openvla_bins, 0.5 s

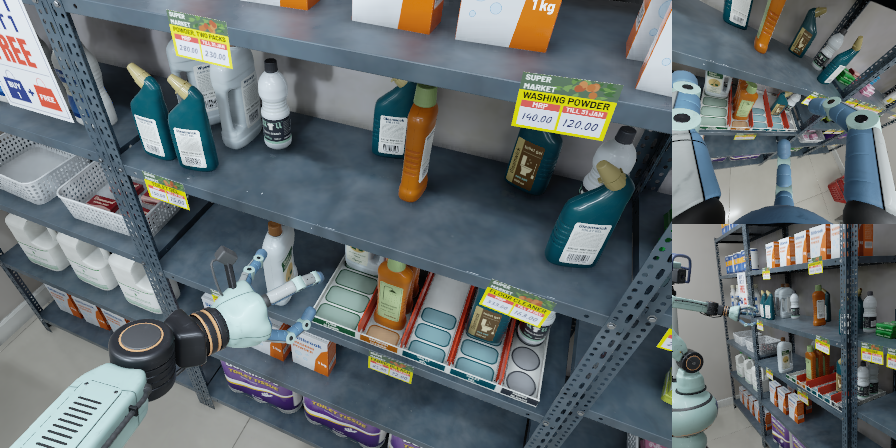R -51 100 745, 72 -26 65, 67 51 -54, 103, tips 0 -100 138, 34 20 146, -34 20 146. Base. Camera 1071, 0 -72 -69

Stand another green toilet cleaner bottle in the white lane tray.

128 128 128 128 128 128 185 128 128 128 128 128 128 128 128 128 135 108 128
